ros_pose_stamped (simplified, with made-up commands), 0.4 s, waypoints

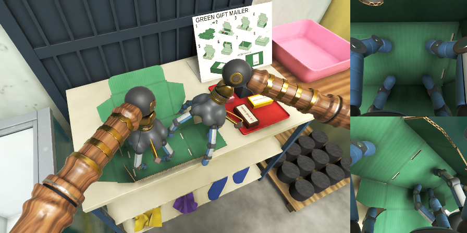R 697 -122 884, 9 44 -89, 21 87 45, 152, tips 0 -89 179, 123 0 171, 0 82 178, -120 -4 172. L 729 34 841, 0 -1 -100, -57 82 -1, 90, tips 0 54 179, 54 0 179, -1 -55 179, -55 1 178. Base. Camera 362 152 1530, 53 -32 -78, -53 -85 0
right_pose: {position: {x: 0.6966, y: -0.1219, z: 0.8840}, orientation: {x: 0.113, y: 0.966, z: 0.230, w: 0.022}}
right_gripper: {position: 0.1522}
right_thumb: {thumb_x: 0.0000, thumb_y: -0.0894, thumb_z: 0.1788}
right_index: {index_x: 0.1229, index_y: 0.0001, index_z: 0.1708}
right_middle: {middle_x: 0.0001, middle_y: 0.0824, middle_z: 0.1785}
right_ring: {ring_x: -0.1201, ring_y: -0.0037, ring_z: 0.1725}
left_pose: {position: {x: 0.7287, y: 0.0335, z: 0.8409}, orientation: {x: 0.301, y: -0.954, z: 0.003, w: 0.001}}
left_gripper: {position: 0.0900}
left_thumb: {thumb_x: 0.0000, thumb_y: 0.0545, thumb_z: 0.1787}
left_index: {index_x: 0.0540, index_y: -0.0002, index_z: 0.1788}
left_middle: {middle_x: -0.0011, middle_y: -0.0551, middle_z: 0.1788}
left_ring: {ring_x: -0.0547, ring_y: 0.0007, ring_z: 0.1784}
base: {forward: 0.0000, left: 0.0000, turn_left: 0.000}

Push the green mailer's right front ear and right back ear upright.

right_pose: {position: {x: 0.6987, y: -0.1193, z: 0.8861}, orientation: {x: 0.107, y: 0.956, z: 0.271, w: 0.030}}
right_gripper: {position: 0.1527}
right_thumb: {thumb_x: 0.0000, thumb_y: -0.0938, thumb_z: 0.1787}
right_index: {index_x: 0.1219, index_y: 0.0001, index_z: 0.1708}
right_middle: {middle_x: 0.0001, middle_y: 0.0804, middle_z: 0.1785}
right_ring: {ring_x: -0.1191, ring_y: 0.0002, ring_z: 0.1725}
left_pose: {position: {x: 0.7276, y: 0.0342, z: 0.8307}, orientation: {x: 0.301, y: -0.954, z: 0.000, w: -0.001}}
left_gripper: {position: 0.0939}
left_thumb: {thumb_x: 0.0000, thumb_y: 0.0549, thumb_z: 0.1793}
left_index: {index_x: 0.0583, index_y: 0.0001, index_z: 0.1808}
left_middle: {middle_x: -0.0002, middle_y: -0.0582, middle_z: 0.1799}
left_ring: {ring_x: -0.0590, ring_y: 0.0003, ring_z: 0.1797}
